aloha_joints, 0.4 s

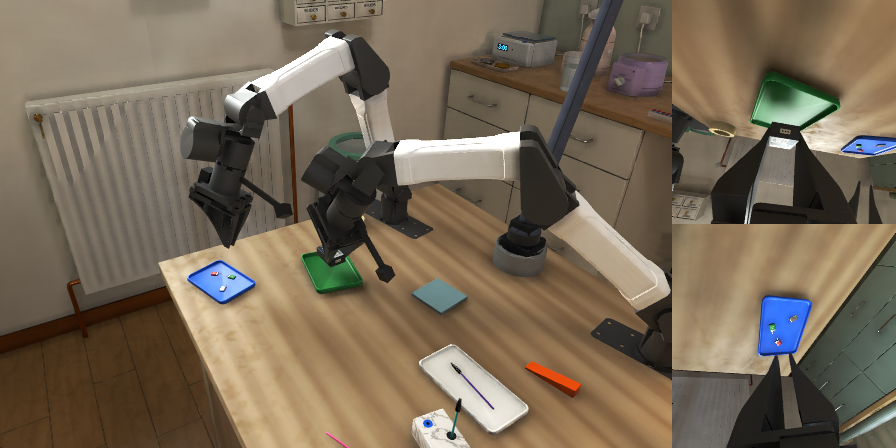R joints -8 17 93 48 95 54, 475 -335 90, 35 -14 -93, 84 48 24, 14. L joints 58 52 49 50 65 -35, 319 -205 53, -12 -60 -79, 98 -18 -2, 34. Camera 856 426 617, -56 -66 -51, -76 65 0
[1.012, 0.911, 0.848, 0.876, 1.140, -0.619, 0.46, -0.131, 0.303, 1.618, 0.846, 1.665, 0.936, 0.19]

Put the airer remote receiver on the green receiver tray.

[1.014, 0.920, 0.936, 0.771, 1.141, -0.625, 0.32, -0.172, 0.353, 1.427, 0.975, 1.645, 0.903, 0.40]
